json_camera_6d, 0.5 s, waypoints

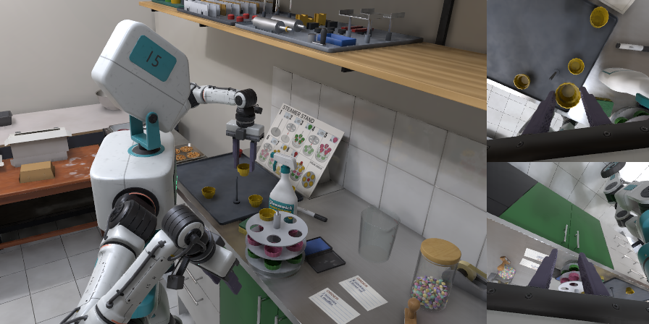R -38 274 965, 28 61 74, -81 -27 52, 44. L 3 15 1565, -2 90 44, 90 20 -37, 51. Base. Camera 878, 2 -90 -43
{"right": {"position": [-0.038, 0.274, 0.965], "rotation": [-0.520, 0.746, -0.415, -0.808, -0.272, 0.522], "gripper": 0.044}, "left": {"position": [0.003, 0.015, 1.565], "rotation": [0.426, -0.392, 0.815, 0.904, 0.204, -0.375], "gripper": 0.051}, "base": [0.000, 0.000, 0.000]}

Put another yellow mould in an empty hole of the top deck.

{"right": {"position": [-0.038, 0.274, 0.965], "rotation": [-0.520, 0.747, -0.415, -0.808, -0.273, 0.522], "gripper": 0.044}, "left": {"position": [0.029, 0.088, 1.377], "rotation": [0.427, -0.383, 0.819, 0.904, 0.202, -0.377], "gripper": 0.045}, "base": [0.000, 0.000, 0.000]}
